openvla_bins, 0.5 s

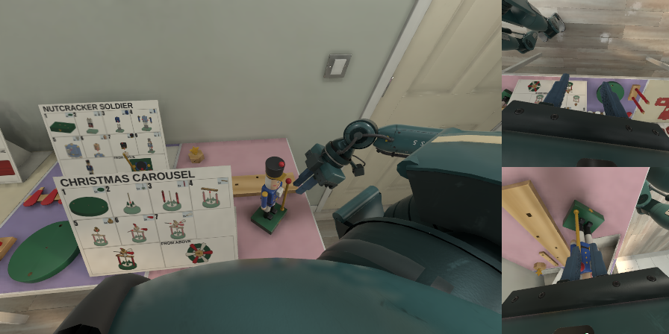R 140 56 541, -50 63 60, 13 74 -66, 17. L -423 196 128, 0 68 74, -99 -8 7, 55. Base. Head -34 47. Camera 606, 0 -69 -73

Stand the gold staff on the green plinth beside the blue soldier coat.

160 162 106 127 131 126 39 128 128 128 128 128 128 127 128 128 128 128 128
